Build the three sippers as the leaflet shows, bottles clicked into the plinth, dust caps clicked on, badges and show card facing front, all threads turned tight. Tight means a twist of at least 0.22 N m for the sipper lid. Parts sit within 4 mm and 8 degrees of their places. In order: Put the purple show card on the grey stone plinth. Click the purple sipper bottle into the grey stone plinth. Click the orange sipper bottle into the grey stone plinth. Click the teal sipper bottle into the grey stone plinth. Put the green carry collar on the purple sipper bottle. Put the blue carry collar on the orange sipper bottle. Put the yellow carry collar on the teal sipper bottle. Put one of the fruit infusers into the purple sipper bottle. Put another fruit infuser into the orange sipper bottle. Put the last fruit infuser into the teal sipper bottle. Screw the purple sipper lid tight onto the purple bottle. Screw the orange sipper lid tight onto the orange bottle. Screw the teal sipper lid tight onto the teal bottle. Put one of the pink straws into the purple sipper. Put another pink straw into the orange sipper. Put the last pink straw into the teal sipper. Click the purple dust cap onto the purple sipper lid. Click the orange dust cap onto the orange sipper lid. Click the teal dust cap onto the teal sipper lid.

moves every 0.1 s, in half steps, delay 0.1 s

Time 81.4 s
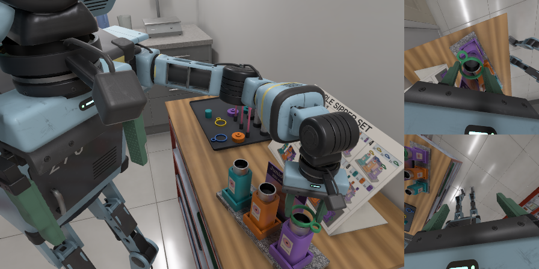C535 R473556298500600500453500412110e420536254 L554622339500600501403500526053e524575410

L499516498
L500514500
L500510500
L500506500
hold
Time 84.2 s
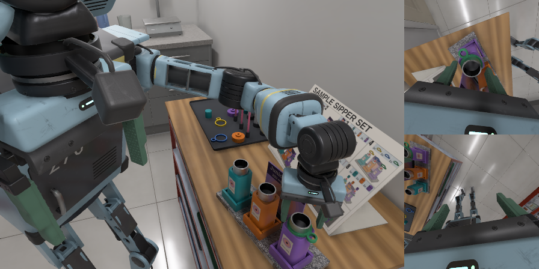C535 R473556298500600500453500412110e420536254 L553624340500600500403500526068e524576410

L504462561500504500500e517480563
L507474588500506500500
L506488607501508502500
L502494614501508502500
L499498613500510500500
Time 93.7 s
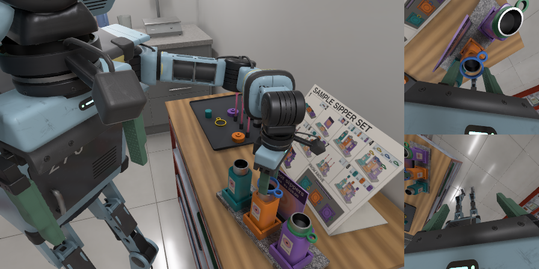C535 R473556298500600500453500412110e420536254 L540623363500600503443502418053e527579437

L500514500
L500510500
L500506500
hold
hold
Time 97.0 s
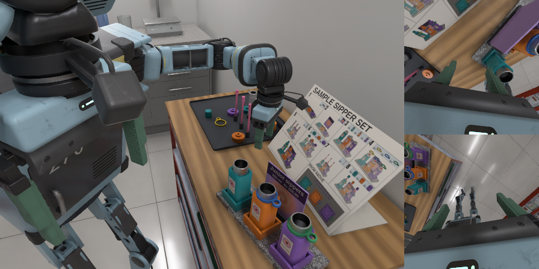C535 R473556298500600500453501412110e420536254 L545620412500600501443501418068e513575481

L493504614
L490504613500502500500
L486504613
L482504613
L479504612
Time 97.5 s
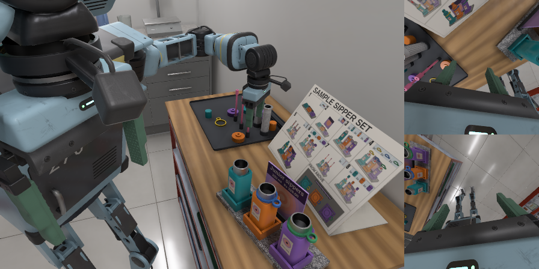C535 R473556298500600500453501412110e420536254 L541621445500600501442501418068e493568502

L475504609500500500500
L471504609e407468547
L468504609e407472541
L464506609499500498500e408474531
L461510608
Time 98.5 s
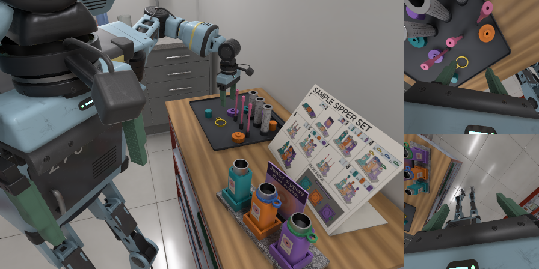C535 R473556298500600500453501412110e420536254 L523636495500600500442500418068e454554516

L471590558e492512502
L480586540e507514501
L488578524e521514501
L492564511
L497542504
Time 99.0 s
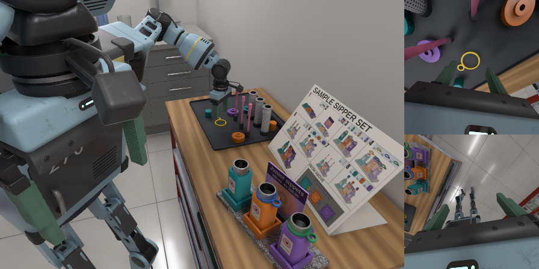C535 R473555298500600500453501412110e420536254 L518658505500600500442500418068e456558516

L498524501
L500512500
hold
hold
hold
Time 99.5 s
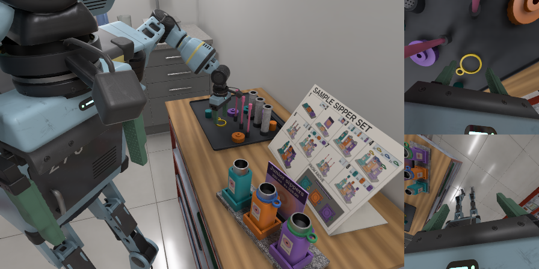C535 R473556298500600500453500412110e420536254 L518661505500600500442500418068e458559516

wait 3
L501510502500502500500
L504518503500504500500
L503522501
L500520500
L500514500
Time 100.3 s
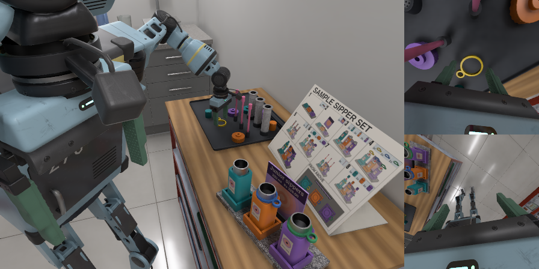C535 R473556298500600500453500412110e420536254 L518664505500600500441500420068e460560516

L500508500
hold
hold
L500500500500500500460
L500500500500500500460
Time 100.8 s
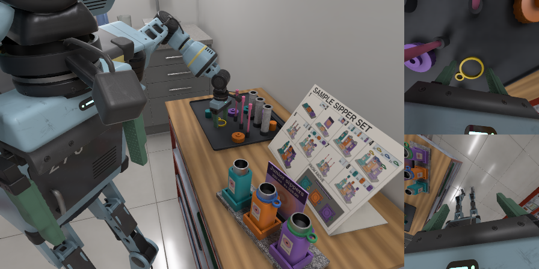C535 R473556298500600500453500412110e420536254 L518666505500600500441500419068e461560516

L500500500500500500460
L500500500500500500490
L500500500500500500490
L500500500500500500490
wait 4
L500488500
L501474497500502500500
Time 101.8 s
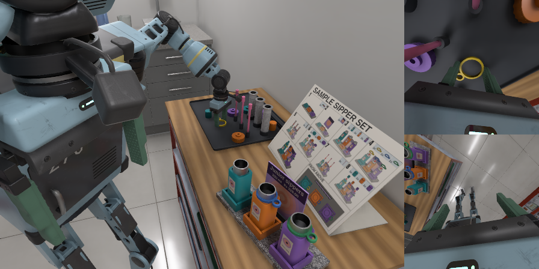C535 R473556298500600500453500412110e420536254 L518664505500600500441500420053e461560516

L500458482500506500500
L501450463500514500500e479492502
L505450435500530500500e489496501
L507454409500544500500e508500498
L508456397501556502500e525502496
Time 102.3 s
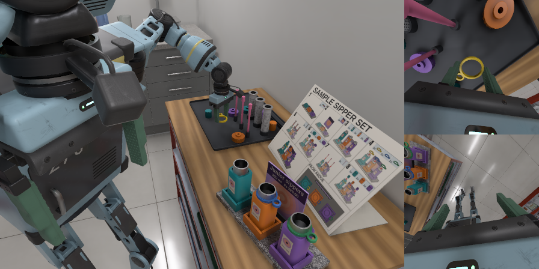C535 R473555298500600500453500412110e420536254 L519653492501600500425501434053e458558516

L507462395501564502500e533508494
L506464398500570500500e537510492
L505466401500574500500e545514491
L505466405498574501500e548516489
L508468410498574501500e552516487
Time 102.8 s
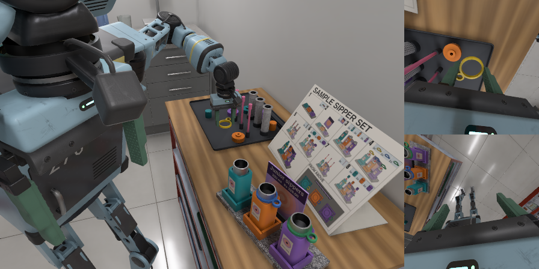C535 R473556298500600500453500412110e420536254 L521642463500600500400500499053e468560514

L507472413501574502500e557520484
L507468413500572500500e561522478
L505470414500572500500
L504470417500574500500
L504470417500574500500
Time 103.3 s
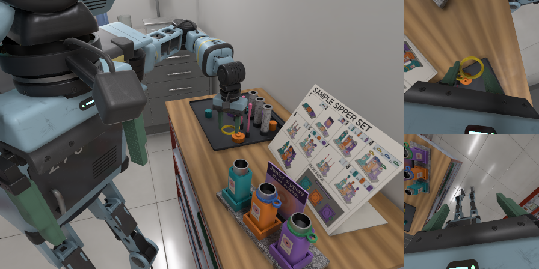C535 R473556298500600500453500412110e420536254 L523634440500600501422499563053e485566507

L505470414500572500500
L506470411500572500500
L506468411499574503500
L506466407499574503500
L508466402498572501500
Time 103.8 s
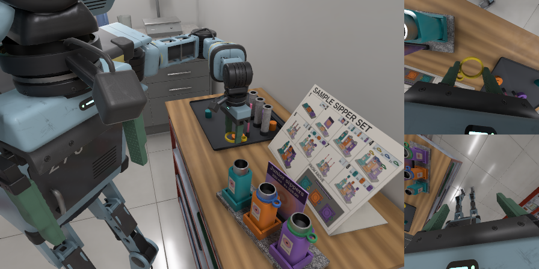C535 R473556298500600500453500412110e420536254 L524626418498600501473499596053e504571492

L508468397499568498500
L506472398500564500500e567502407
L504482408500552500500e554498412
L505494421498538501500e539502424
L504500442498526501500
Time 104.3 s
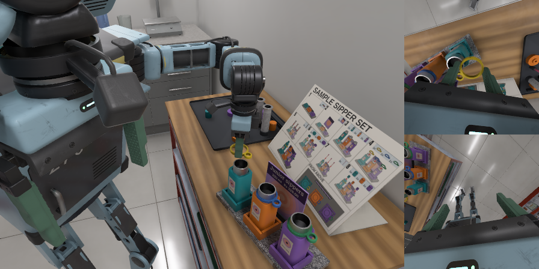C535 R473556298500600500453500412110e420536254 L526620391498600501528499596053e520573469

L503506462500516500500
L502502479499508498500
L501502488
hold
L499502498
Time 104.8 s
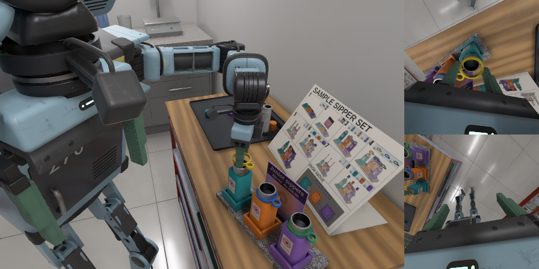C535 R473556298500600500453500412110e420536254 L526621387499600501533499594053e523574463

hold
hold
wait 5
L500508500
L498514501500502500500
L498516501
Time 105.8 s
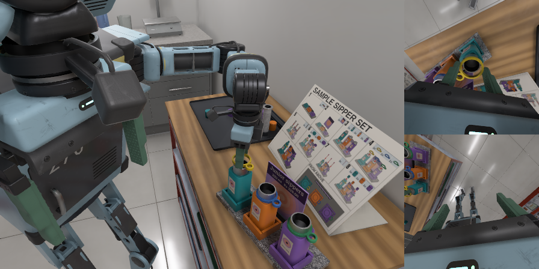C535 R473556298500600500453500412110e420536254 L526623387499600501534499594053e523575463

L500514500
L502512499
hold
L500502500
hold
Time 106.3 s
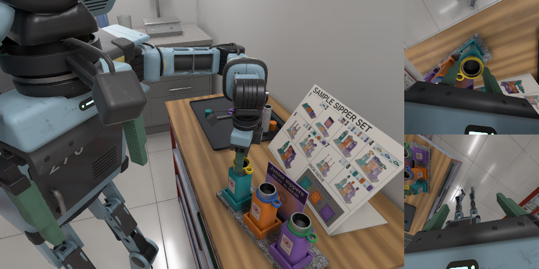C535 R473556298500600500453500412110e420536254 L526625387499600501534499594053e522576463

hold
L500510500
L500520500
L500524500
L500520500
L500514500
L500508500
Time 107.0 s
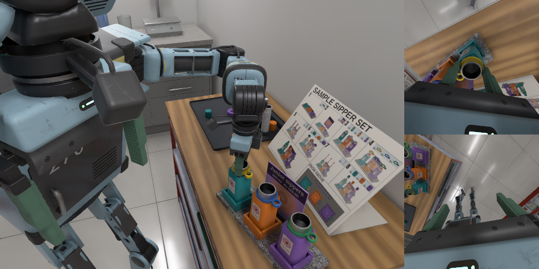C535 R473556298500600500453500412110e420536254 L526630387499600501534499594053e522578463

hold
hold
L500500500500500500512
hold
hold
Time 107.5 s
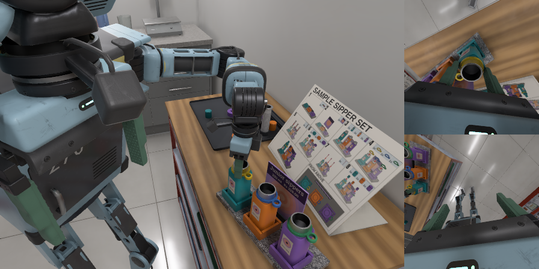C535 R473556298500600500453500412110e420536254 L526630387499600501534499594065e522578463

hold
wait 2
L500488500
L500476500
L501466502
L504464507500498500493
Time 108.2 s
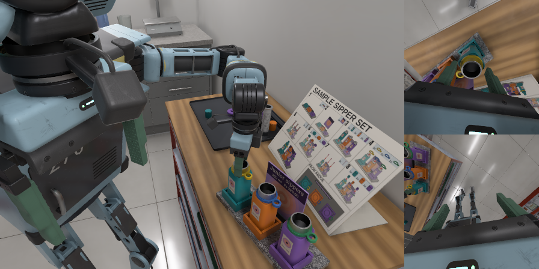C535 R473556298500600500453500412110e420536254 L526626387499600501534499594065e522576463

L513464529500494500500
L521468554500488500500
L532482580500480500500
L539498597500474500500
L541508602500468500500e450486582
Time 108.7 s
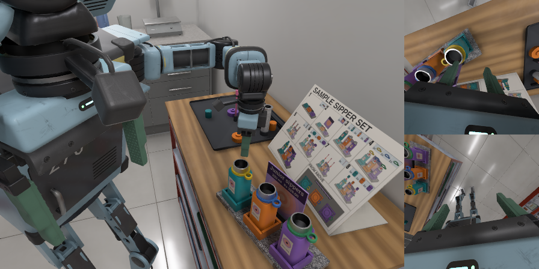C535 R473556298500600500453501412110e420536254 L534620406499600501517499598058e516573477

L541510602500464500500
L543510602500460500500
L542510604502458499500
L542508604501458497500
L541508602499456498500
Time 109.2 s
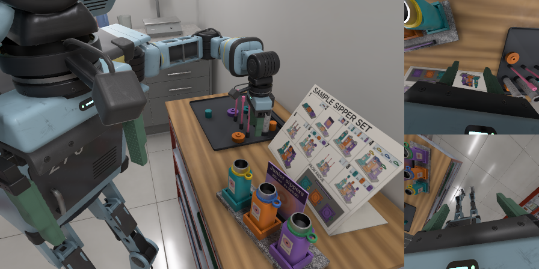C535 R473556298500600500453501412110e420536254 L545623434500600500480500598058e502570495

L541510602500456500500
L543510602500456500500
L543510602500458500500
L542510604502460499500
L541510602502464499500
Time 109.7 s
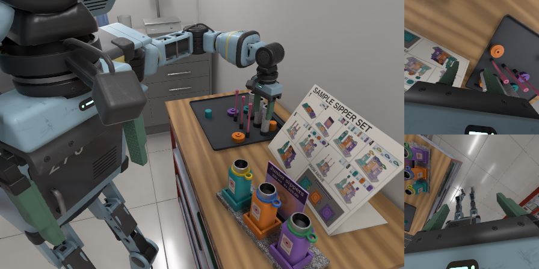C535 R473556298500600500453501412110e420536254 L555625458499600500447499585058e492568502

L541512598499468498500
L536512587499474498500
L529512575502480499500
L523508553502488499500
L516506535500494500500
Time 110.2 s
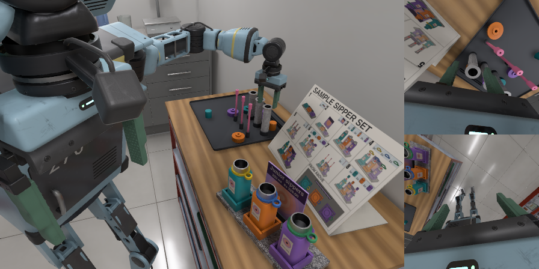C535 R473556298500600500453500412110e420536254 L564628480500600500429500571058e491567504

L508504520500496500500
L504502512
L503500505
L501500502
hold
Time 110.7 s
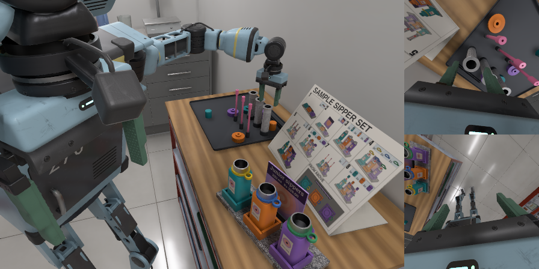C535 R473556298500600500453500412110e420536254 L565629483500600500428500570058e491568503

hold
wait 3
L500508500
L500518500
L502522499
L502518499
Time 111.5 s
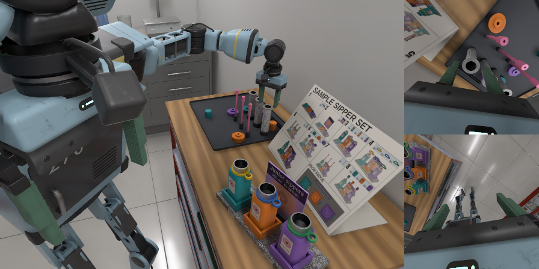C535 R473556298500600500453500412110e420536254 L565632483500600500428500570058e491568503

L500512500
L500508500
hold
hold
L500500500500500500460
L500500500500500500460
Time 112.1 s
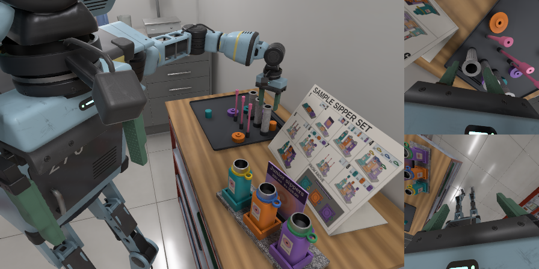C535 R473556298500600500453500412110e420536254 L565633483500600500428500570057e492568503

L500500500500500500460
L500500500500500500460
L500500500500500500490
L500500500500500500490
L500500500500500500490
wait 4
L500488500
L500474500
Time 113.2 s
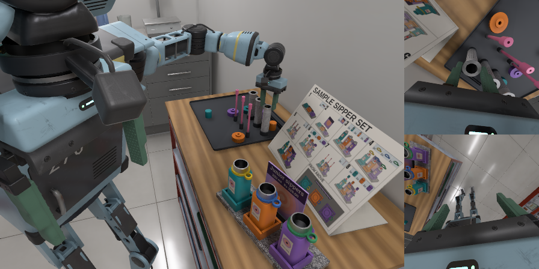C535 R473556298500600500453500412110e420536254 L565633483499600500428500570042e492568503

L499464498
L495460496500498500500
L490454480500494500500
L483448462500488500500
L469452435500476500500
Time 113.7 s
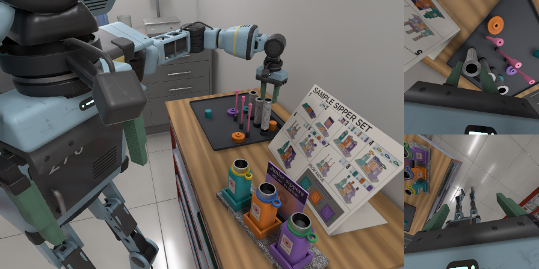C535 R473556298500600500453500412110e420536254 L564623480500600500426500567042e490567504

L459456415500466500500
L456462406499460503500
L456466406499454503500
L458468405499448503500
L459466402499442503500
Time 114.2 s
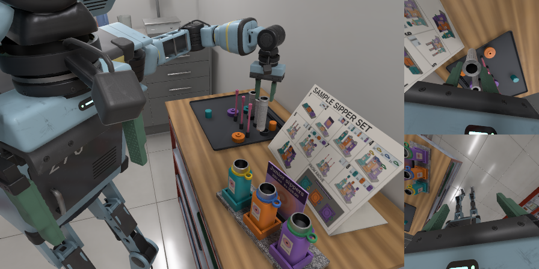C535 R473556298500600500453500412110e420536254 L552611455500600501405500532042e492566502

L461466401498438501500e538498474
L461466401498436501500
L463464402498434501500
L463466402496430502500
L469466404494428501500
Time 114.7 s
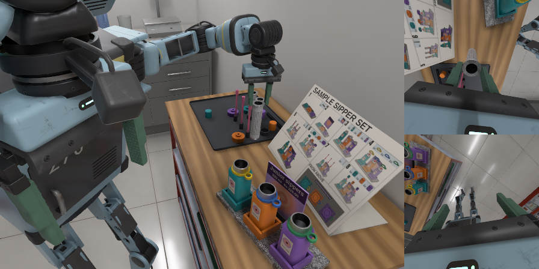C535 R473556298500600500453500412110e420536254 L542602429501600500404501473042e504566493

L471466405491428500500
L478466404492426502500e549490441
L483466401493426504500e551482429
L490468397496428506500e554480416
L495468395499430507500e551476406
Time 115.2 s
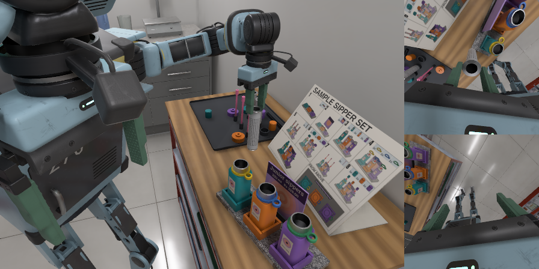C535 R473556298500600500453500412110e420536254 L537593405502600495436497423042e517563475

L500476394503432505500e544466401
L506480393504434503500e534458399
L512488393504436503500e526454397
L518490394504440503500e518458394
L524494393503442501500
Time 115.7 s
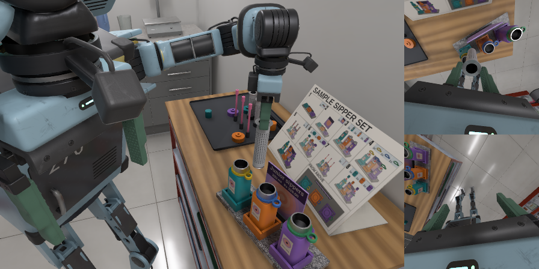C535 R473556298500600500453500412110e420536254 L538588377500600499492499400042e526553447

L531496394503444501500
L537500398502448499500
L543500404499452498500
L543502417499462498500
L540508433499472498500
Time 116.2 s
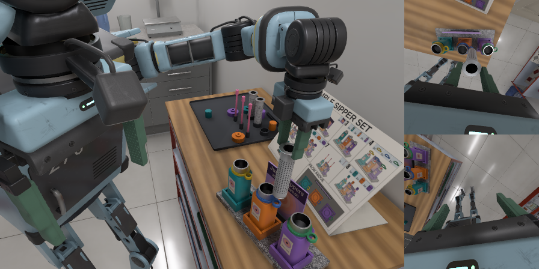C535 R473556298500600500453500412110e420536254 L548587348499600501541501409042e525550418

L531508450499482498500
L522508468497490499500
L514506484498494501500
L507504492
L503502496
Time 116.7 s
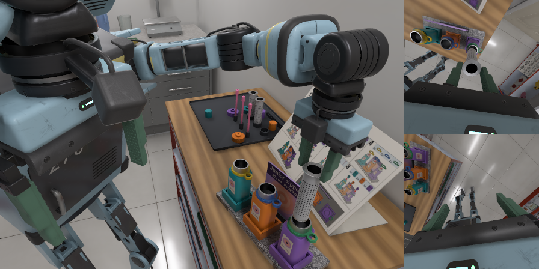C535 R473556298500600500453500412110e420536254 L553589339499600501550501414042e522550407

hold
hold
hold
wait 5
L503510501
L504520503
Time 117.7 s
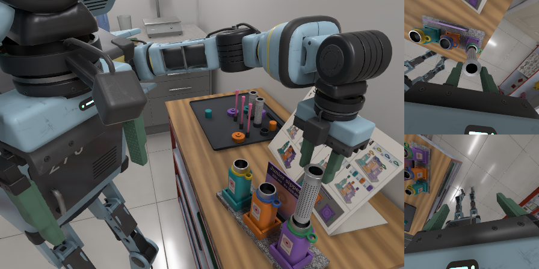C535 R473556298500600500453500412110e420536254 L553590339499600500550501413042e522551407

L502528504e505506506
L501532502
L500552500
L499574498
L501590497
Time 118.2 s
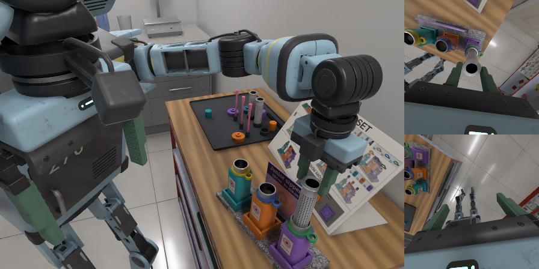C535 R473556298500600500453501412110e420536254 L553602340499600501550501413042e524556409

L501590497
L499584498
L499570498e501530502
L500552500
L500532500
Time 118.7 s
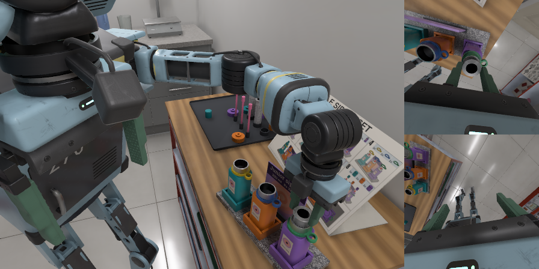C535 R473556298500600500453500412110e420536254 L553623339499600501550501413042e524566410

L500520500
L500510500
hold
hold
L500502500500500500511
hold
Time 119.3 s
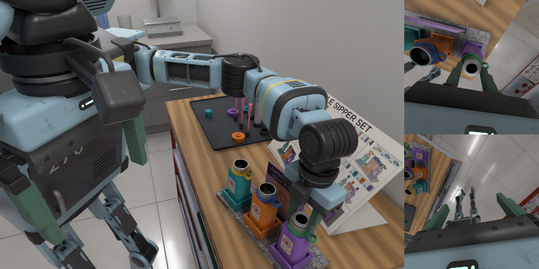C535 R473556298500600500453500412110e420536254 L553625339499600501550501413042e524568410

hold
hold
hold
hold
hold
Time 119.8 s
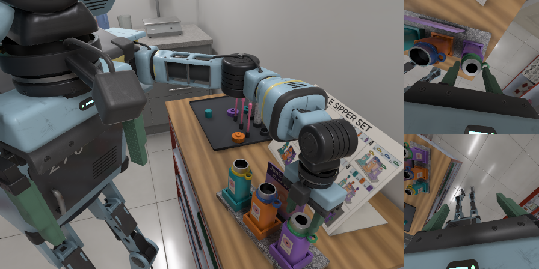C535 R473556298500600500453500412110e420536254 L553625339499600501550501413053e524568410

L499490503
L500478509500498500504
L502468535
L503468563
L504480590500498500500
L504492604500496500500e512490606
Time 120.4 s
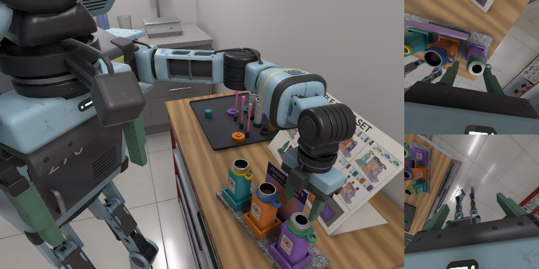C535 R473556298500600500453501412110e420536254 L554619348500600500551501414057e527565423

L505500610500496500500
L504500608500496500500
L504504608501494502500
L505506610501494502500
L507508609501494502500e479500594
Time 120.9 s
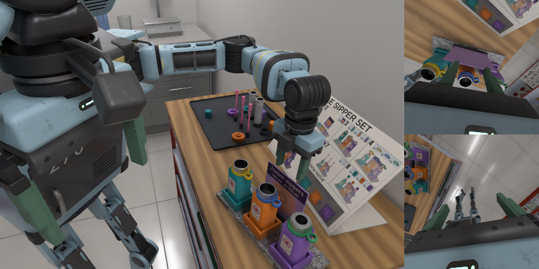C535 R473556298500600500453501412110e420536254 L555619378500600500555500416057e526565452

L507506609500494500500
L504506608500494500500
L504508608500494500500
L507508609502492499500
L507506609502492499500
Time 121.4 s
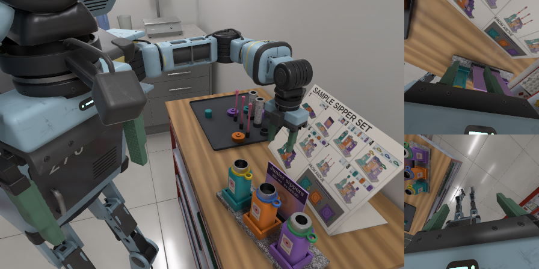C535 R473556298500600500453501412110e420536254 L556621407500600500559500420057e517566476

L504506608501494502500
L504508608501494502500
L506508607500492500500
L506506607500492500500
L504506608500494500500
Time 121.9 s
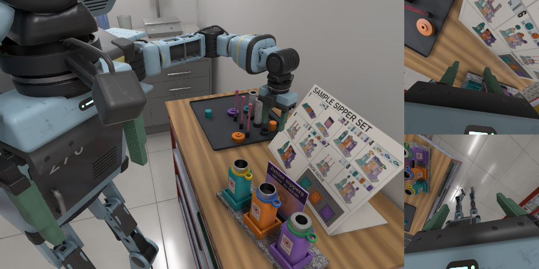C535 R473556298500600500453501412110e420536254 L558623439500600500565500424057e503567493

L505508610500494500500
L507508609500494500500
L506508607500494500500
L505508610502494499500
L505510610502494499500
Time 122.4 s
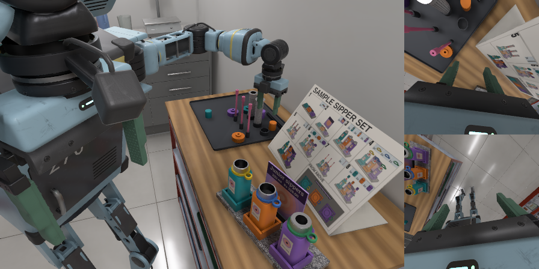C535 R473556298500600500453501412110e420536254 L559625468500600500569500428057e491567504

L504512608
L504512604500496500500
L505512592
L503510577502496499500
L504508556
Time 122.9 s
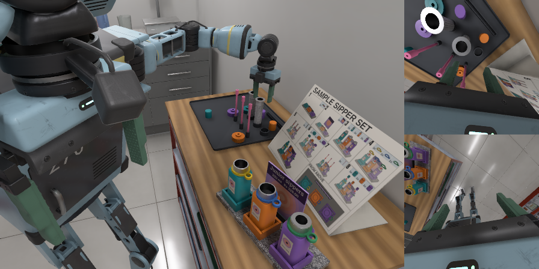C535 R473556298500600500453501412110e420536254 L560628494500600500572500430057e484567507

L503504537e496506505
L502504521500500500500
L499502512
L500498504
hold
